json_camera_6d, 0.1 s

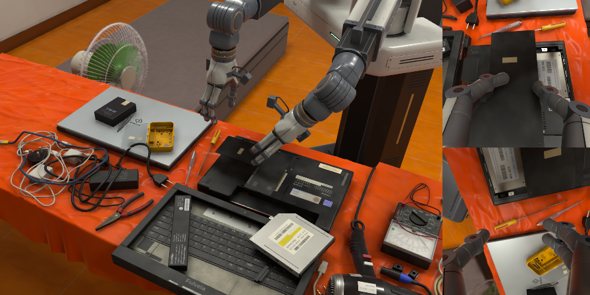R 0 -97 1181, -4 80 60, -58 47 -66, 73, tips 0 -46 146, 12 44 147, -12 44 146. L 96 5 1110, -57 49 66, 50 -44 75, 43, tips 0 31 145, 12 -18 144, -12 -41 147. Camera 1497, 2 -79 -61
{"right": {"position": [0.000, -0.097, 1.181], "rotation": [0.814, 0.374, -0.444, -0.579, 0.475, -0.662], "gripper": 0.073, "thumb": [0.000, -0.046, 0.146], "index": [0.012, 0.044, 0.147], "middle": [-0.012, 0.044, 0.146]}, "left": {"position": [0.096, 0.005, 1.110], "rotation": [-0.657, -0.754, -0.009, 0.496, -0.441, 0.748], "gripper": 0.043, "thumb": [0.000, 0.031, 0.145], "index": [0.012, -0.018, 0.144], "middle": [-0.012, -0.041, 0.147]}}

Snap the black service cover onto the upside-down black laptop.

{"right": {"position": [-0.001, -0.098, 1.181], "rotation": [0.814, 0.374, -0.444, -0.579, 0.475, -0.662], "gripper": 0.073, "thumb": [0.000, -0.046, 0.146], "index": [0.012, 0.045, 0.147], "middle": [-0.012, 0.045, 0.146]}, "left": {"position": [0.108, -0.004, 1.134], "rotation": [-0.654, -0.757, -0.006, 0.502, -0.440, 0.744], "gripper": 0.028, "thumb": [0.000, 0.019, 0.142], "index": [0.012, -0.017, 0.144], "middle": [-0.012, -0.024, 0.144]}}
